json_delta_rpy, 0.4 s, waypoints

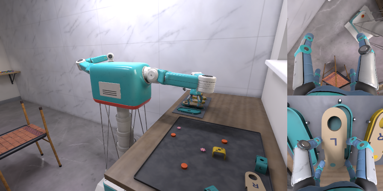R 290 -490 44, 0 0 -100, 67 -74 0, 83, tips 0 -49 123, 43 0 123, 0 47 123, -49 0 123. L 340 376 187, 0 0 -100, 0 -100 0, 126, tips 0 73 123, 73 0 123, 0 -73 123, -73 0 123. Base. Camera -852 -707 509, 81 48 -33, 50 -87 -5

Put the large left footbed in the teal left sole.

{"right": {"position": {"x": 6.6, "y": 2.2, "z": -0.4}, "rotation": {"roll": -0.1, "pitch": 0.2, "yaw": 0.8}, "grip": 0.54, "thumb": {"thumb_x": 0.0, "thumb_y": 7.9, "thumb_z": -0.7}, "index": {"index_x": -14.0, "index_y": 1.0, "index_z": -2.0}, "middle": {"middle_x": -2.5, "middle_y": -17.0, "middle_z": -2.0}, "ring": {"ring_x": 18.0, "ring_y": 1.0, "ring_z": -2.0}}, "left": {"position": {"x": 0.4, "y": 0.1, "z": -0.2}}}
